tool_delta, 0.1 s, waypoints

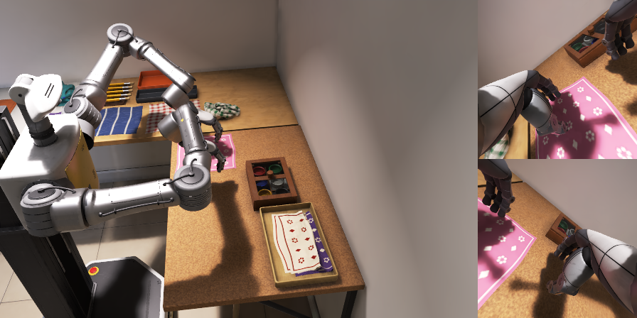R -150 938 1127, 1 100 -1, 99 -1 10, 57, tips 13 14 134, 25 88 135, 7 87 136, -11 88 131. L -165 938 1302, 1 100 0, -100 1 -10, 57, tips 13 -14 134, 25 -88 135, 7 -88 136, -12 -88 131. Base. Camera 1805, -2 63 78, 100 4 0

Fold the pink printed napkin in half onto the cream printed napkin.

R576481516491501501501t500500500i500500500m500500500r500500500 L424521517509500501501t500500500i500500500m500500500r500500500 B500499500
